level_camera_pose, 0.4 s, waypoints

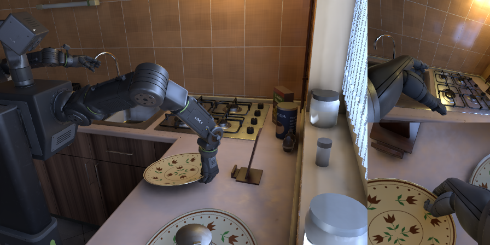R 25 617 933, -49 70 52, 49 71 -51, 0, tips 12 40 102, 14 50 105, 2 51 105, -11 52 101, -24 55 92. L -438 284 1389, 84 54 3, -4 13 -99, 81, tips 13 10 103, 18 -89 104, 3 -89 105, -11 -90 102, -24 -88 86. Camera 681, -3 40 92, 100 7 0
R506654483451570552549571449000t500500500i500500500m500500500r500500500l500500500 L391571597584554503496513401081t500500500i500500500m500500500r500500500l500500500

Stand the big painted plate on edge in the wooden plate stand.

R503633487462585537560553440000t506526483i503480491m501490495r501498500l501497500
